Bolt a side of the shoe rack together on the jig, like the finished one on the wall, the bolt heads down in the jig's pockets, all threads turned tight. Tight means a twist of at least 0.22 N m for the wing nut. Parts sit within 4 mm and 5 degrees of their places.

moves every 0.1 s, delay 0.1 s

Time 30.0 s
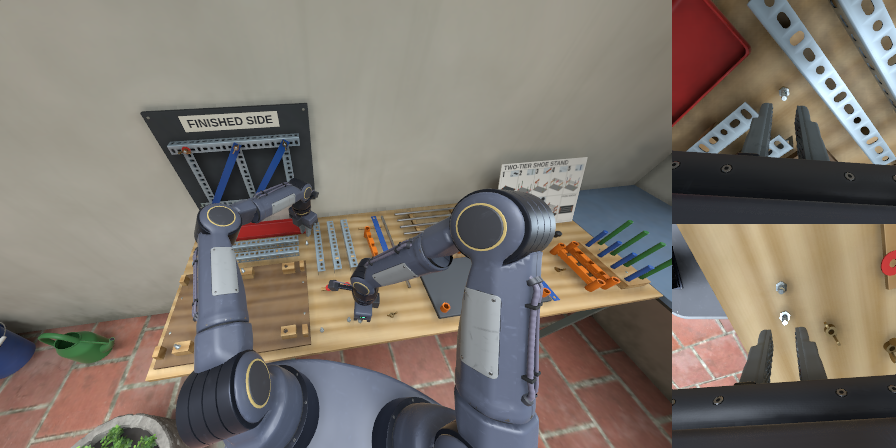C547 R518679319500600500512500599021e552553298 L467680404500600500580500440021e427598339

R501526500 L500526500e503518504
R500526499 L500526499500500501500e505517504
R501521499 L501520498
R501514499 L501513499
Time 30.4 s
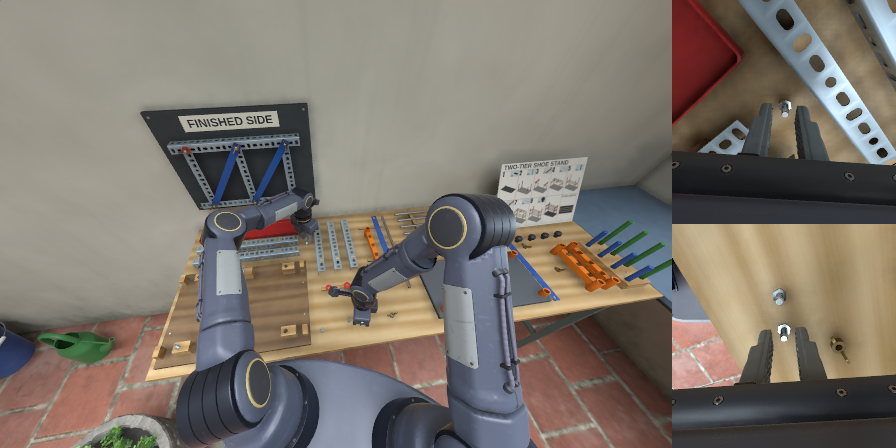C547 R518690319500600500512500599021e546559303 L467690404500600499580500440021e428605340

R501507499 L501506499
R500502499
hold
R500499499500500500479 L500499499500500500479
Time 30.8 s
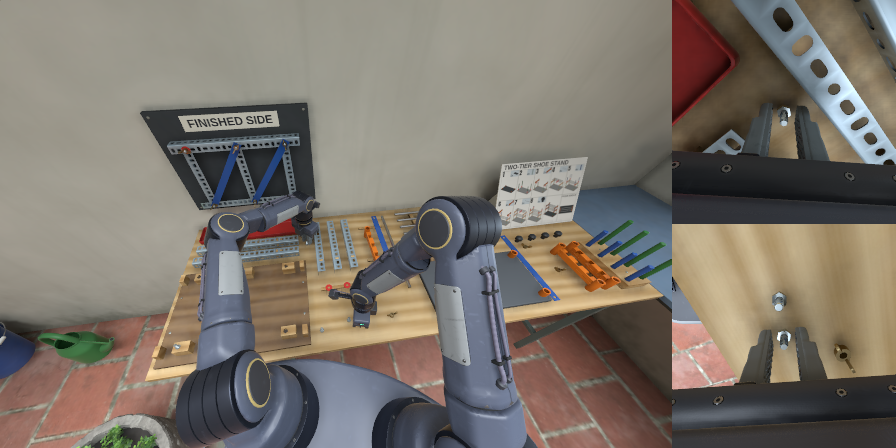C547 R518693319500600500512500599021e544562305 L467693404499600500580500440021e429607341

R501500499
hold
L501499499
hold
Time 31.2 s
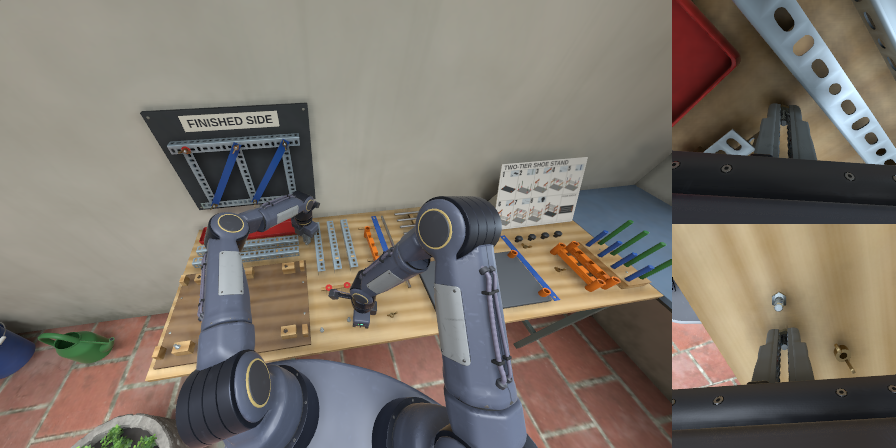C547 R518693319500600500512500599007e544562305 L467693404500600500580500440006e429607341

hold
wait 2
R500485499 L500484499
R500468499500502500500 L501466499
R502451500500508500500 L502449497
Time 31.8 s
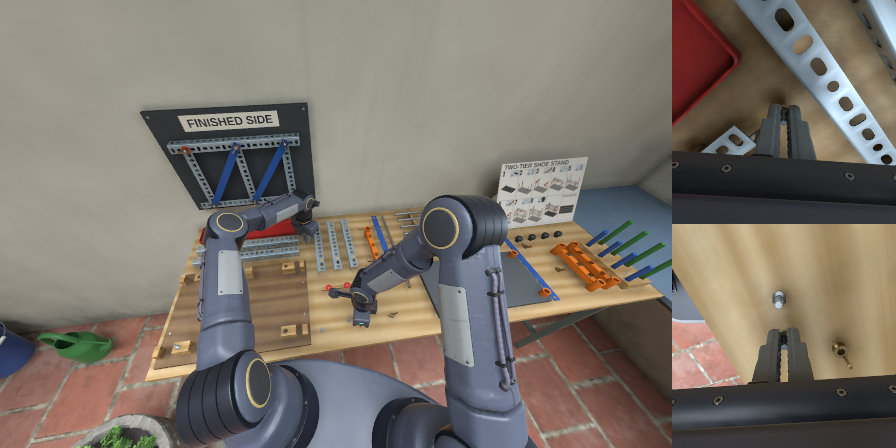C547 R518689319500600500512500599006e545560304 L467689404499600500580500440006e429606340

R505444503500515500500 L504442493500499500500e495470493
R510441512500522500500 L508440484500497500500e492466489
R516448522500526500500 L514447473500497500500e492465487
R524465535500528500500 L521465459500497500500
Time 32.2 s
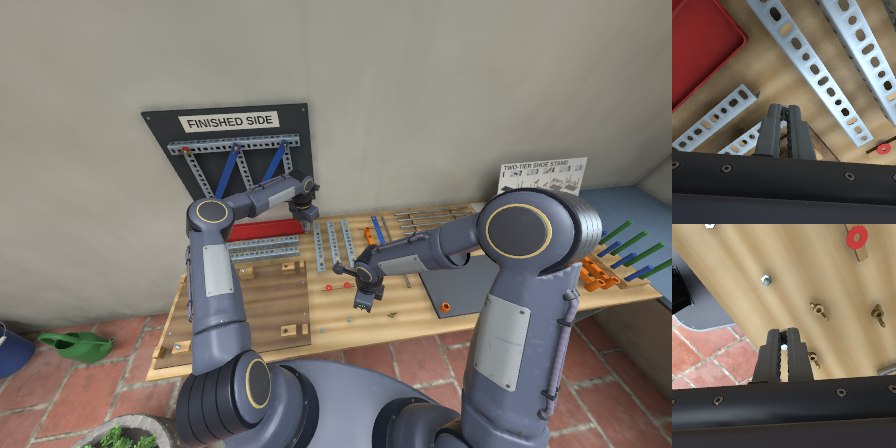C547 R520666323500600500536500593006e557548292 L469666399500600500582500442006e426592337

R532483546500529500500 L526483448499497500500
R536495551500529500500 L529495443499497500500
R537498553500529500500 L531498441499497500500e498481489
R536499552500529500500 L531499440499497500500e502484492
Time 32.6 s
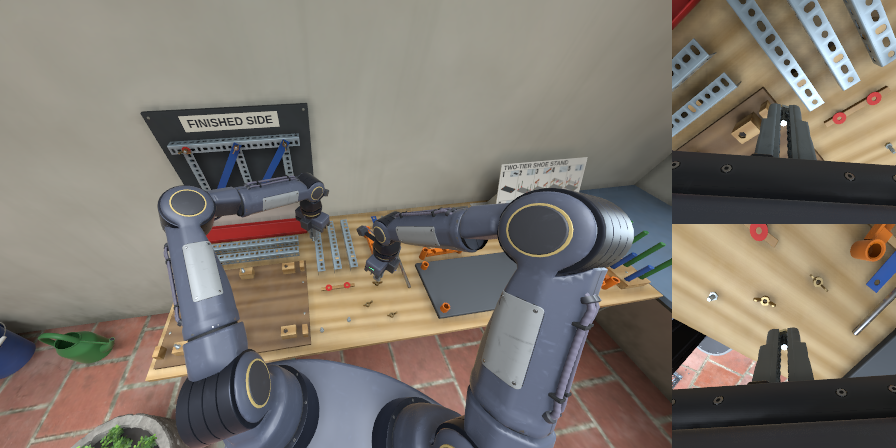C547 R534659343500600500572500570006e563548291 L480659378499600500584501446006e423578330

R536500552501529500500 L530500441499497499500e506484494
R535500550501528500500 L531500441500496499500e510485495
R533500547501528500500 L531500440500496500500e515487497
R527499538501529499500 L530500442499497500500e518489500
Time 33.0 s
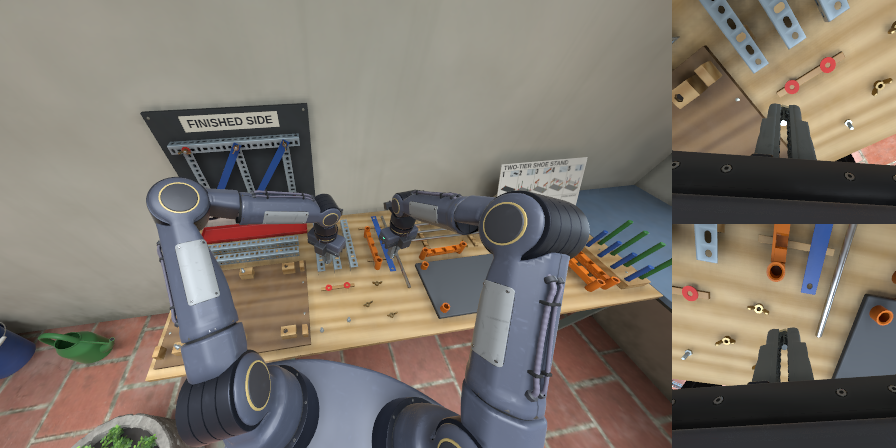C547 R547659362500600499592501539006e565556300 L491659356500600500586501450006e425571327

R520499528501526499500 L528499447499497500500e520490501
R510499515501517500500 L523499454499497500500e520493502
R503499504 L517500466500497500500
L510500481
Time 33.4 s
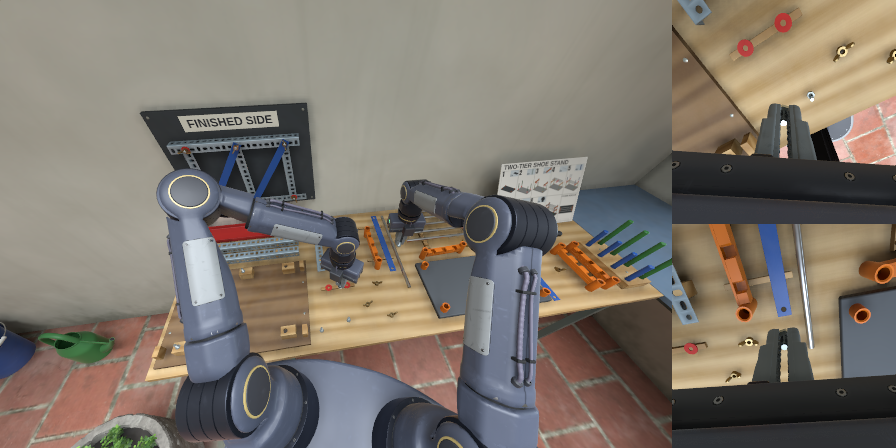C547 R556659375500600500600500503006e564563306 L503659332499600500589501454006e432566326

hold
L500499499499500499500
hold
hold
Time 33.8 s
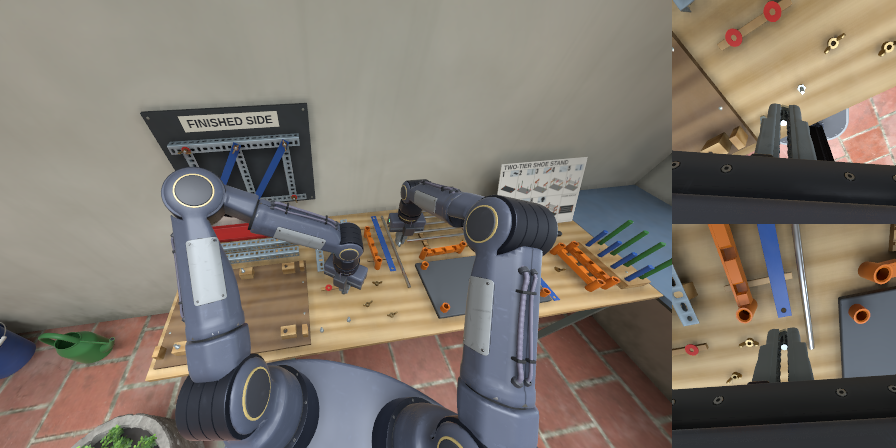C547 R556659375500600500600500504006e564563306 L504659329499600499590500455006e435565326

hold
hold
B496503503
B487510512
B475517521
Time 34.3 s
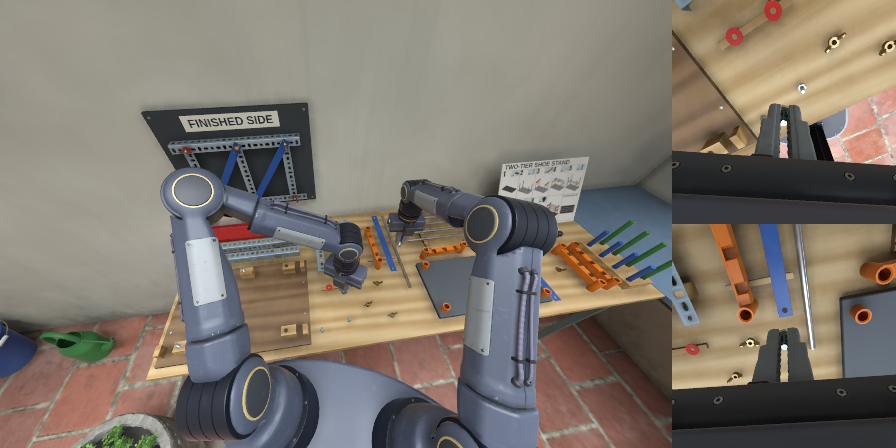C547 R555659375499600500600501504006e564563306 L504659329499600499589500455006e435565327

R496498497500500499500 B470521525
B476517521
B488510512
B496509509
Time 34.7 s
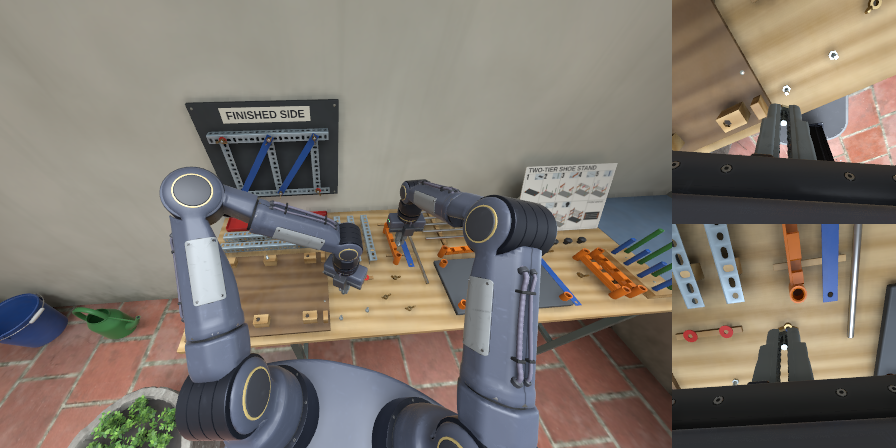C547 R556658376501600500600499504006e567563308 L505658330500600500589500455006e437565328

B496519518
B490533531
B485545542
B482553549
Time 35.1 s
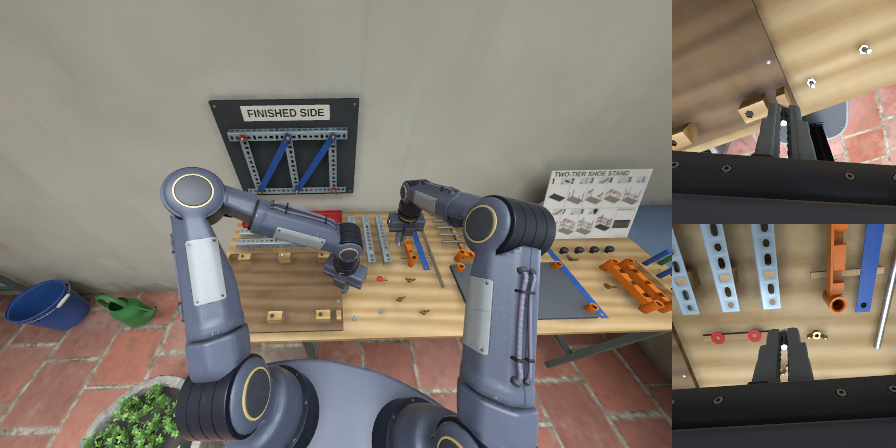C547 R555660375499600500600501504006e562564306 L503659329499600499589501455006e432565326

B481557552
B481556551
R500499499 B483549545
B487539537
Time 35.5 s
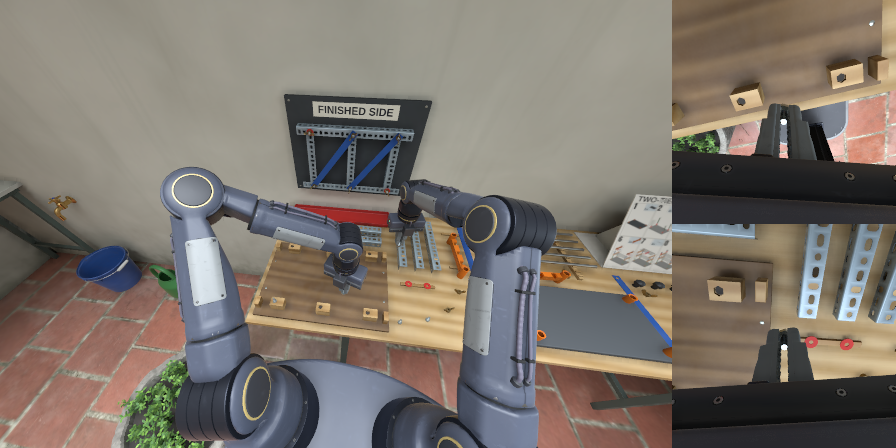C547 R556659375500600500600500504006e569563305 L505659329500600499589500455006e440565327

B491527526
B496513513
hold
hold
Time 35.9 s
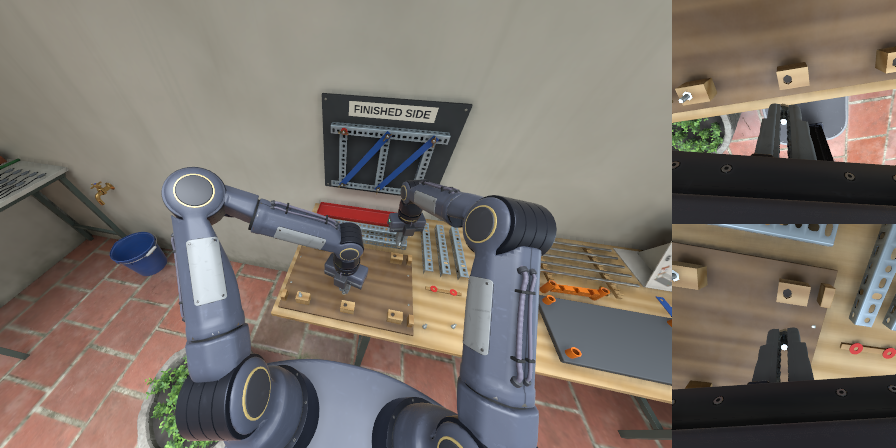C547 R557659375501600500600499504006e565564306 L505659330500600499589500455006e436565327

hold
hold
hold
hold
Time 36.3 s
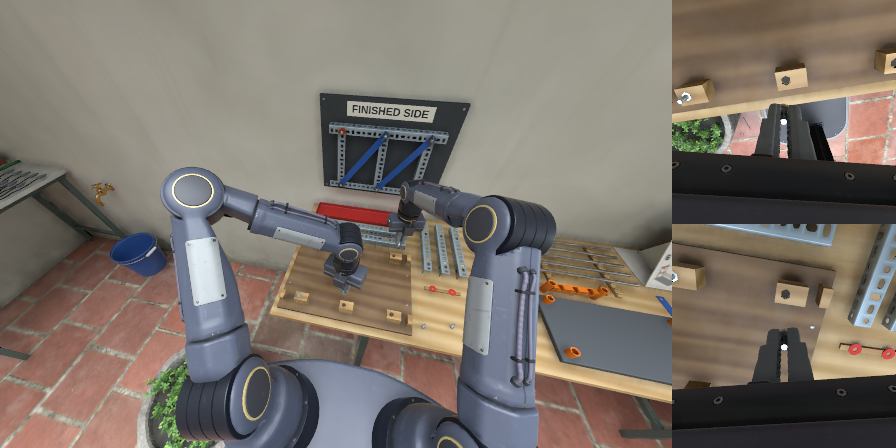C547 R556659375500600500600500504006e564564306 L504659329500600499589500455006e435565326

hold
R501510504 L501511499
R502521509 L502523500
R502530511 L503531501
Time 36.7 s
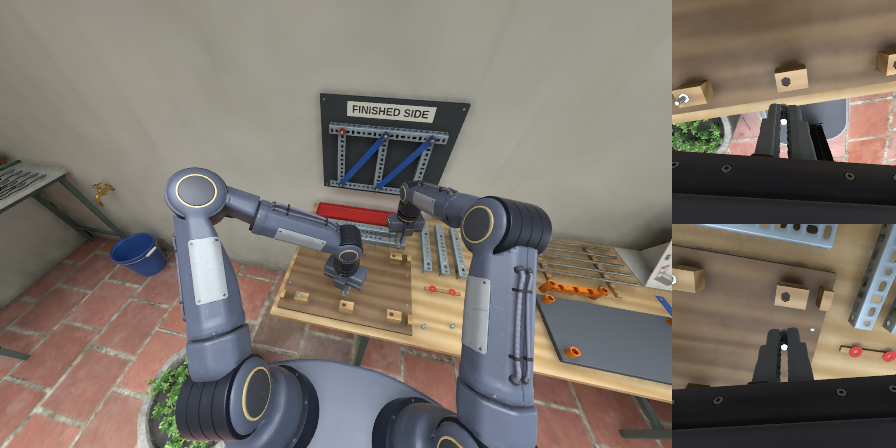C547 R556662377500600500600500504006e564565307 L505662330500600499590500455006e435566328

R502530509 L503530500
R501525504 L501525499e507518512
R501517501 L500517499e504513508
R500509499 L500509499e502506504
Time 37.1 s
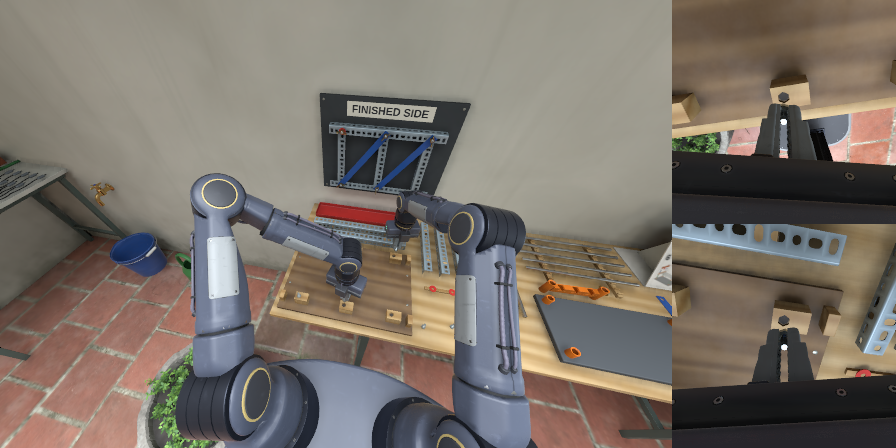C547 R557674380500600500600500504006e563574313 L505674330499600499589500455006e439573332

L500502499e501502501
hold
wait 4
R499498499 L499499499
hold
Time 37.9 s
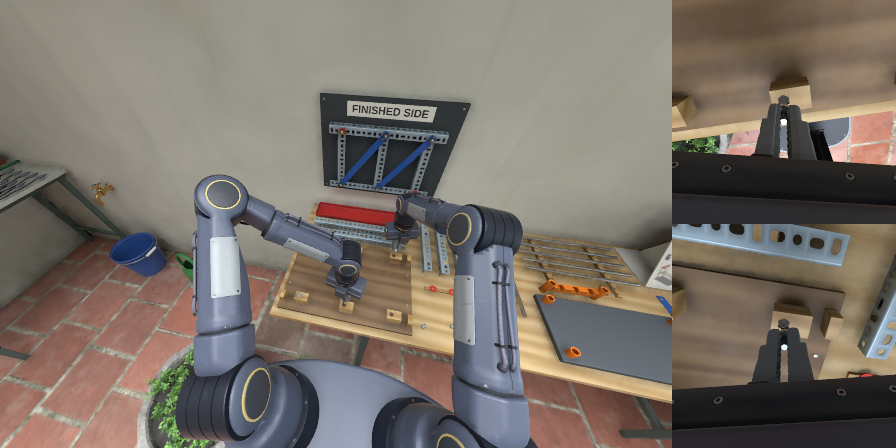C547 R557675380500600500600500504006e563575313 L505675330500600499589500455006e440574333

hold
hold
R500508499 L500508499500501500500
R500516499 L500515499501503500500
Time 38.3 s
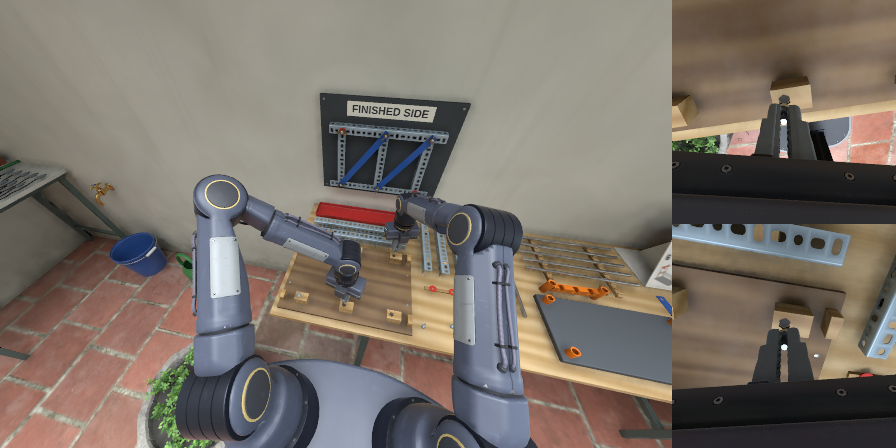C547 R556675380500600500600500504006e563575313 L505675330500600499589500455006e440574333

R501516499 L501515499
R501509499 L501509499
R500505499 L500506499
R500505499 L499505499
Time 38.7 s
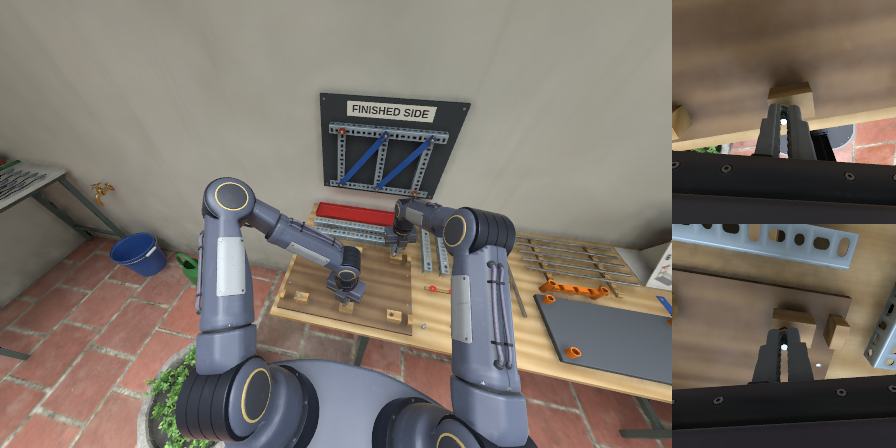C547 R556681380500600500600500504006e563578315 L505681330499600500588500453006e442577335

R500505499 L500504499
R500504499 L500505500
hold
hold
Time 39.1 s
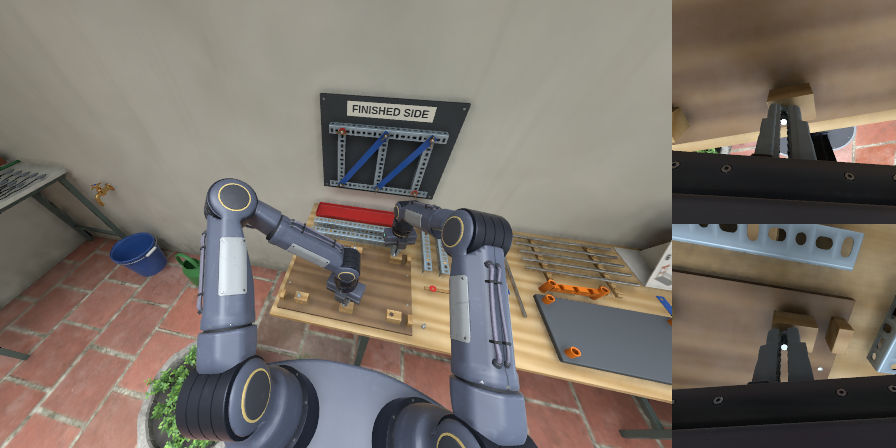C547 R556683380500600500600500504006e563579316 L505683330499600500588500453006e443578336

R500500499500500500515 L500502500500500500515
hold
hold
hold
hold
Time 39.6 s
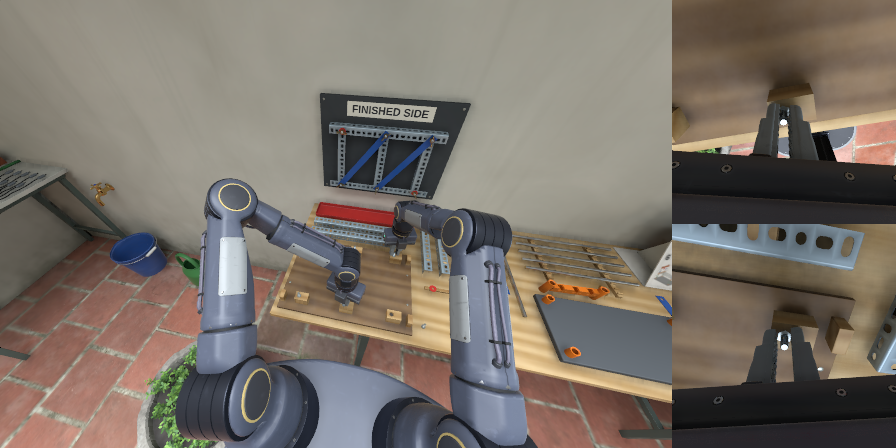C547 R556683380500600500600500504020e563580316 L505683330499600500588500453016e443578336

hold
R500496499 L500496498
R500484499 L500484499
R500469498 L499470500e488485491
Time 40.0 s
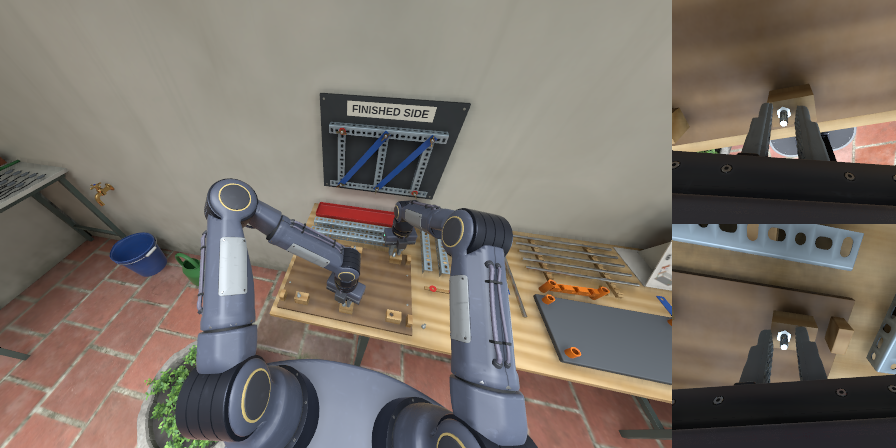C547 R557682380500600500600500504021e563579316 L505682330499600500588500453021e443578336

R500455492500504500500 L493456501500498500500e480477484
R500450483500509500500 L484451502500495500500e473472477
R501457466500512500500 L468458507500493500500e463472471
R501472449500513500500 L453472511500492500500e456479468
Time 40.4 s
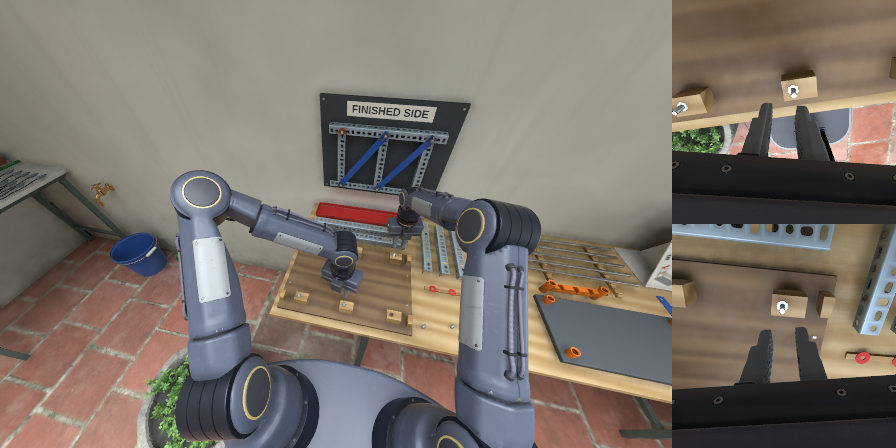C547 R557664375500600500600500495021e563568309 L501664331500600500590500457021e435569329

R502487440500514500500 L444487515500492500500
R502495438500515500500 L441496516500493500500
R503499439499514501500 L440500516500493500500
R503500443499514501500 L440500515500492500500e469494469
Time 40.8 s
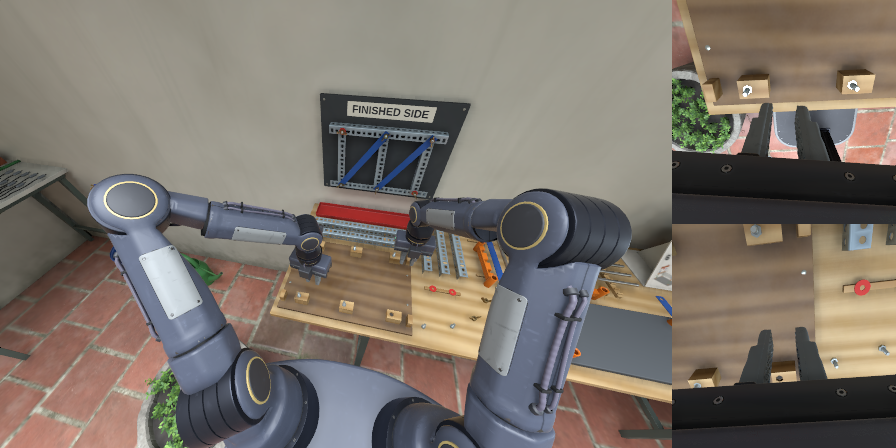C547 R558659351500600501597500474021e565550293 L477659338500600500594500467021e417561315

R502500453499514500500 L440500515500492500500e472496470
R501500465499513500500 L442500515500492501500e478497473
R501500480500508500500 L444500515500492501500e483498476
R501500493500503500500 L447499514500492501500e486499480
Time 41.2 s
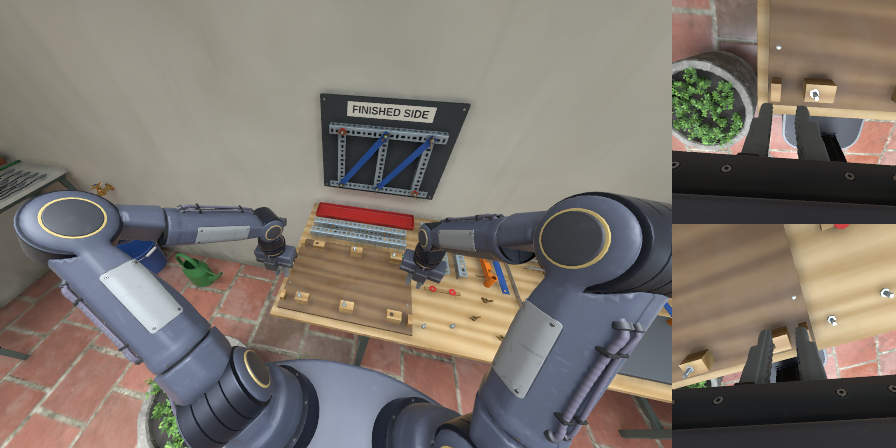C547 R558659333500600500590500456021e566542282 L452660345500600500598500479021e405558302

L456499511500492500500
L467499508501493500500
L482499504
hold
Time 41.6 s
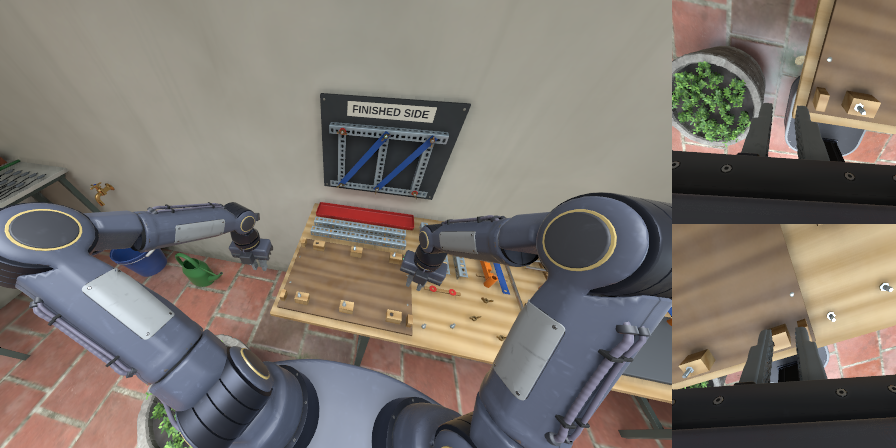C547 R558659332500600500589500455021e566542281 L435659350501600500599499489021e400558294

L501499499500499501500
L501500499
L501500499500500500500
L501499499
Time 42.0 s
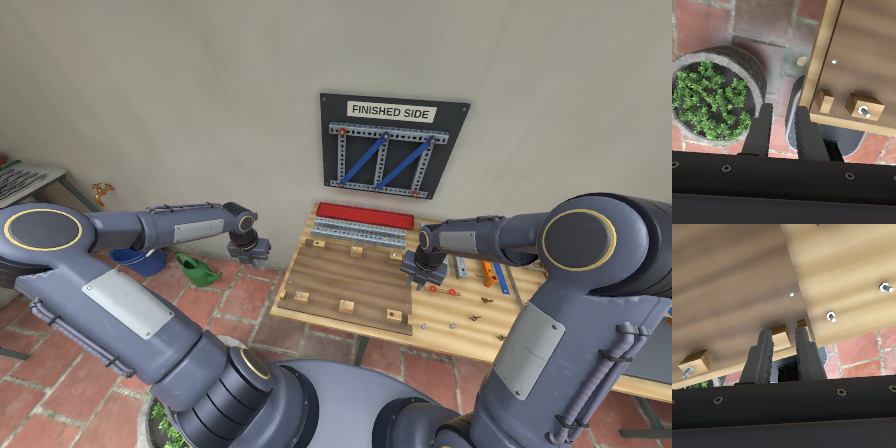C547 R558659332500600500589500455021e566542281 L434660350500600500600500490021e400558294

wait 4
L501499499
hold
hold
hold
B499496500
B497486500
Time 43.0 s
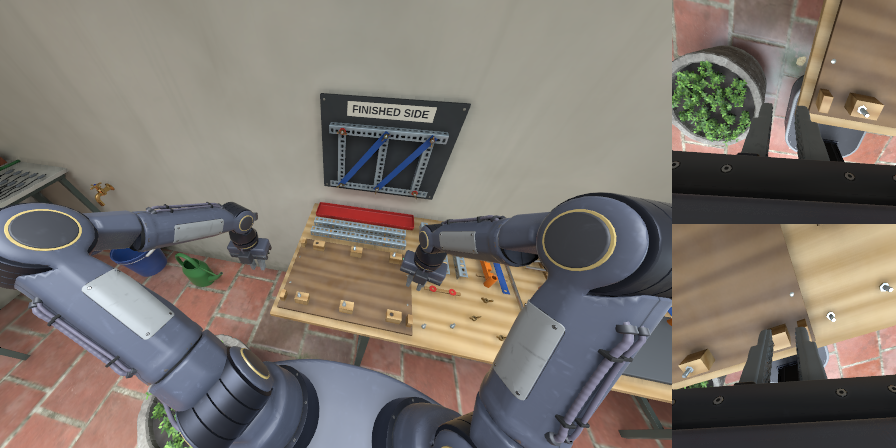C547 R558659332500600500589500455021e566542281 L434659350500600500599500490021e400558294

R502500498 B494471500
B491457500
B489448500
B488443500
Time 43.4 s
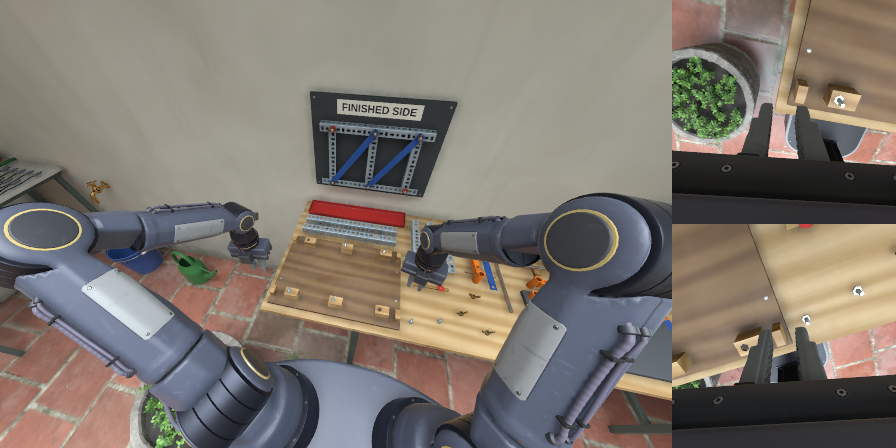C547 R559659332500600500589500455021e564542282 L435659350500600500599500490021e398557295

B488445500
B489450499
B491460499
B494473500
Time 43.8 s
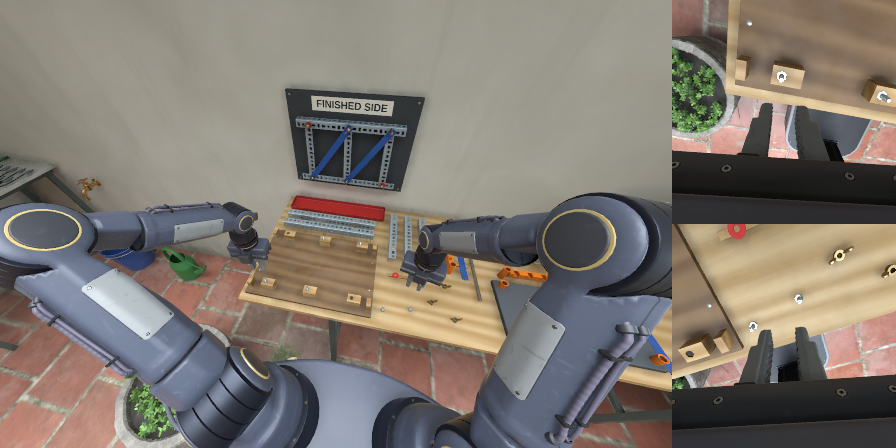C547 R558659333500600500589500455021e563542282 L434659350500600500599500490021e397558295

B498488500
hold
hold
hold
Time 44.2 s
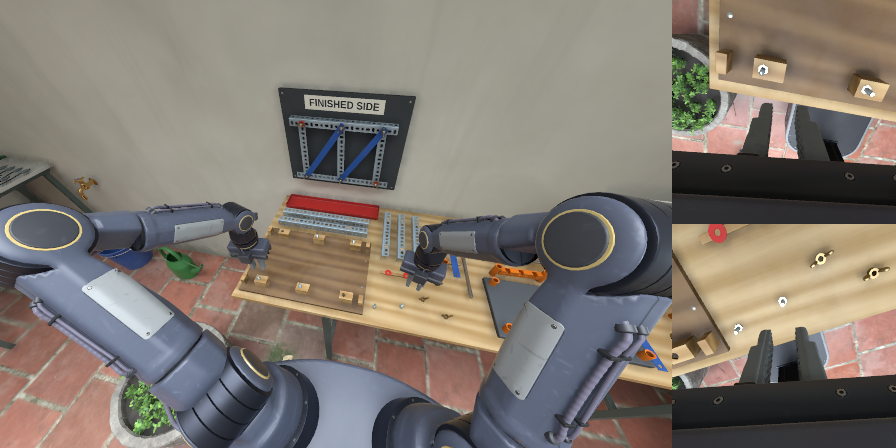C547 R558659333500600500590500455021e565542281 L434659350500600500600500490021e399558294

hold
hold
hold
hold
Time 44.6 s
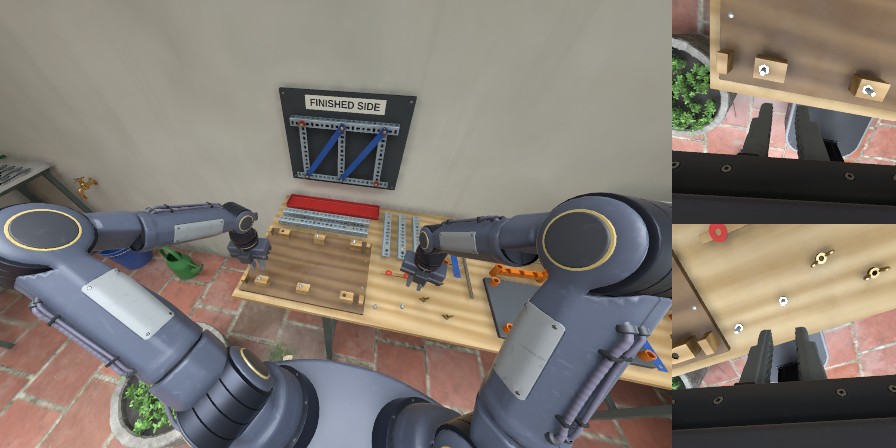C547 R558659332500600500589500455021e566542281 L434659350500600500599500490021e400558294

R499510499500481500500
R498522499500462500500
R498532499500454500500
R497535498500455500500
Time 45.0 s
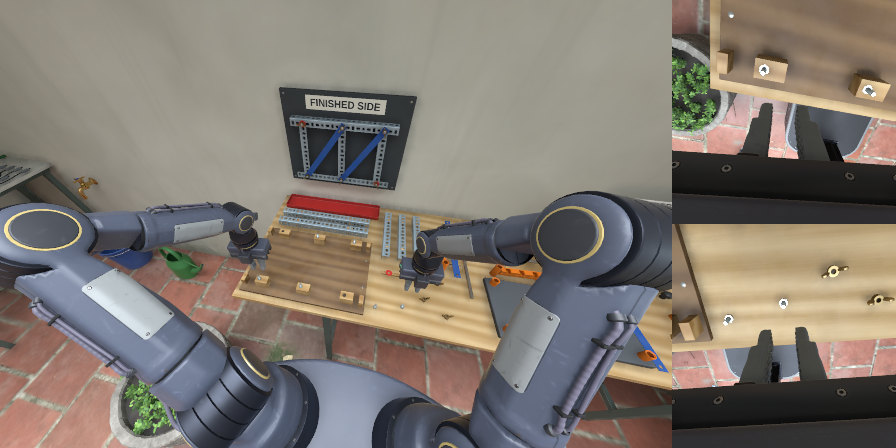C547 R558666332500600500599500490021e568544284 L434659350500600500599500490021e400558294

R498532498501468500500
R500526499501481500500
R500515499500492500500
R500504499500498500500
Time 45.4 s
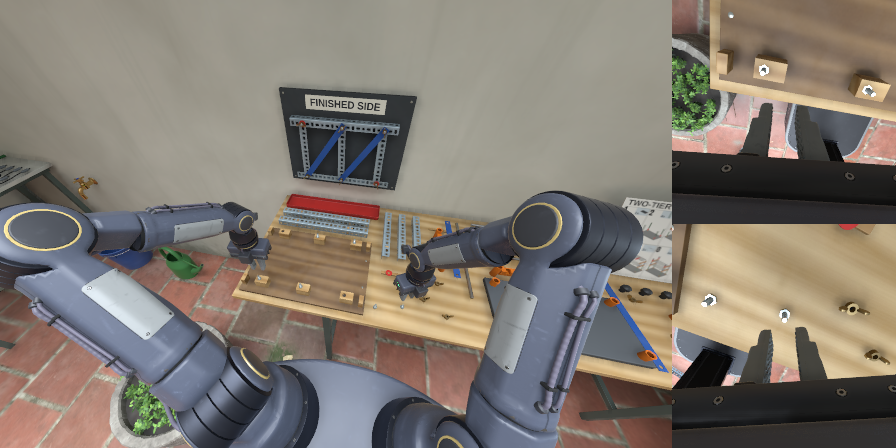C547 R557678332500600500596500529021e570552294 L434659350500600500599500490021e400558294

R500499499
hold
R501501499
R501510500
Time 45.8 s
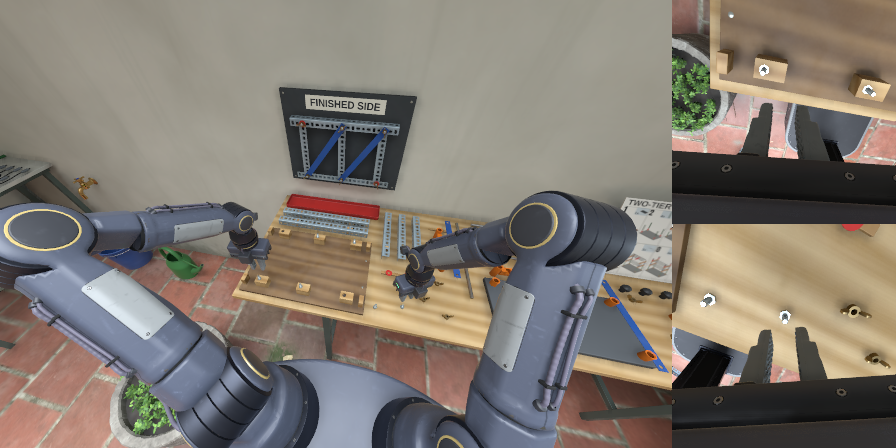C547 R557679332500600500595500531021e570552295 L434659350500600500599500490021e400558294

R501520500
R501527500
R501527499
R501521498
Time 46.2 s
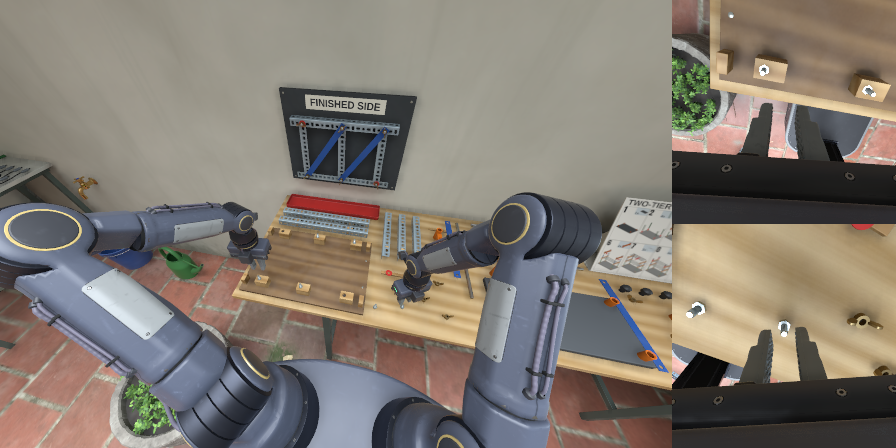C547 R557686332500600500595500531021e569557300 L434659350500600500599500490021e400558294

R501513499
R500507499
R500502499
hold
